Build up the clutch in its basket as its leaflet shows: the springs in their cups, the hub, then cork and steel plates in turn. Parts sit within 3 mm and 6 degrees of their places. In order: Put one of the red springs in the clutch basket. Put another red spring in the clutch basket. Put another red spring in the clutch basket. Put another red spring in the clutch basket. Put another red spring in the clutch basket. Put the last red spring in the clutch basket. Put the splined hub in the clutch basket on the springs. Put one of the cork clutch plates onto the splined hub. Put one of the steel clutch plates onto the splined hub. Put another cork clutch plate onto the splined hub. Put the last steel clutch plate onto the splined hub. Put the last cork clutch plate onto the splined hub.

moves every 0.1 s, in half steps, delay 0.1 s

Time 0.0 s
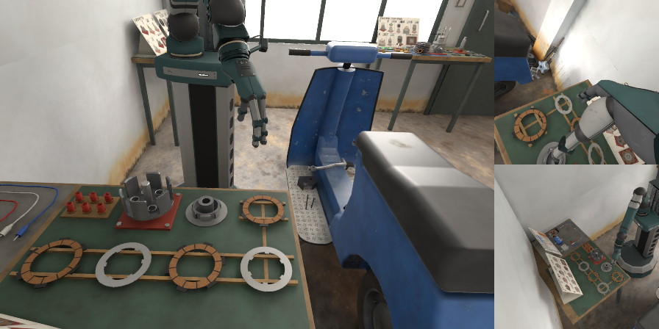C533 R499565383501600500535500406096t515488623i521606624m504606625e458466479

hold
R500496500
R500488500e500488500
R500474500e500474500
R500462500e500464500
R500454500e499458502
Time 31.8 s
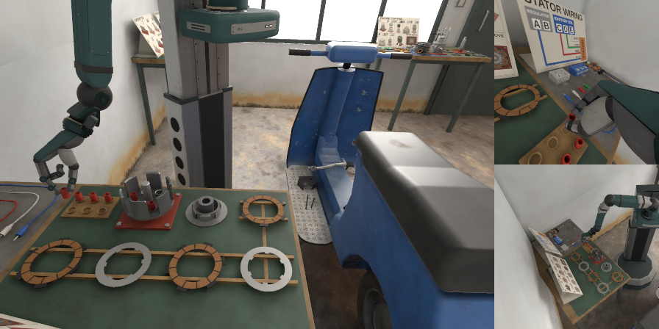C533 R389601379515592464407501464004t515532624i516558625m507544567e427469434

R587464501500486500500m500501498
R600490503501484498500m500501499
R607500508501484498500i501495498
R609500512500484500500m500500501
R608500519500482500500
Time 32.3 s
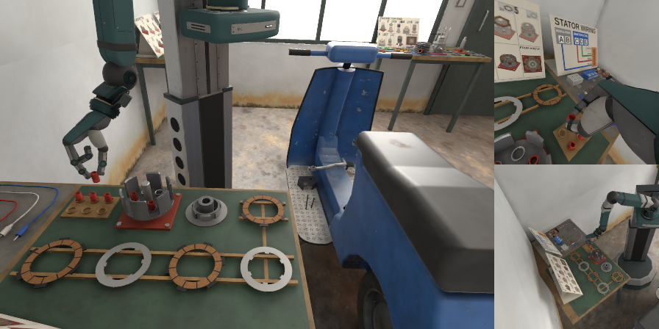C533 R414595381520592466413501451004t515532624i516558625m507545565e438460430

R606502523500482500500
R601506526501484498500
R588512526501486498500
R555522517498490499500
R524530505
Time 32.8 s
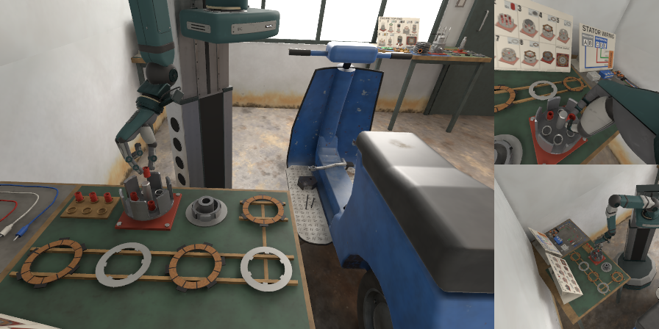C533 R439596389525592470421501439004t515532624i516558625m507545566e447462424

R507522500i500496499
R501508498
hold
Rt501504499
hold
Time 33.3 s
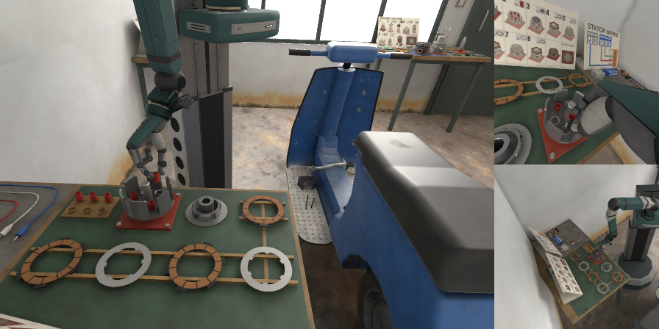C533 R441600389525592470421501438004t516532624i516559625m507545566e447465423

hold
hold
R500516500
R499532502
R499536502
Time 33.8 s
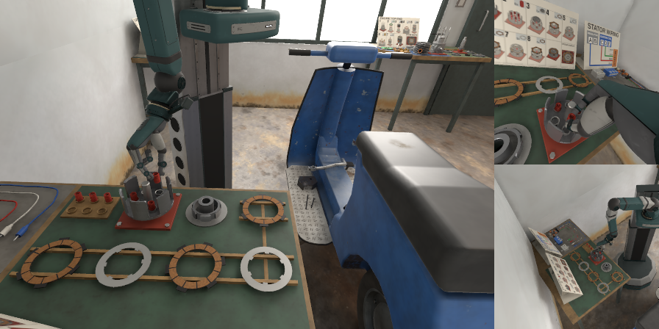C533 R441603389525592470421501438004t516532624i516559625m507545566e447468422

R499532502500500500500
R499528502
R499522502
hold
R500502500
